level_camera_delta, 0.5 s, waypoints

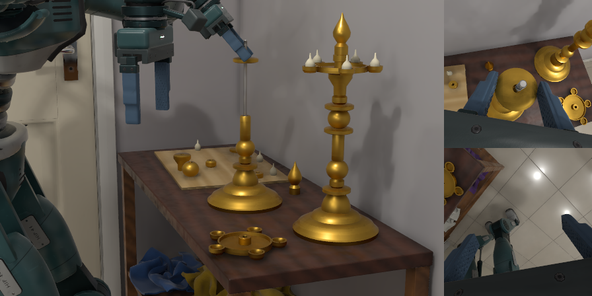R -110 179 1068, 1 100 0, -27 1 -96, 110. L 50 144 1569, 64 76 -8, -11 -1 -99, 52. Base. Camera 1199, 0 22 98, 100 0 0

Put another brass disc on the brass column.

R500500500 L500602500500500500490 B500500500
